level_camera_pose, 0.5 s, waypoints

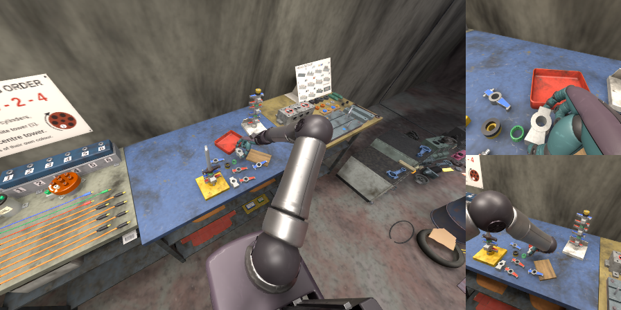R 44 724 667, -44 86 -25, -50 0 87, 39, tips 14 11 124, 15 84 125, 6 45 63, -10 42 56, -22 41 51. Base. Head -19 48. Camera 1638, 0 75 66, 100 0 0
R511681417456586475450500587039t500500500i500500500m500500500r500500500l500500500 B500500500 E500500

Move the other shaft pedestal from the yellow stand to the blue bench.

R511692417457587475451500587024t500507500i501493499r501499501l501499501
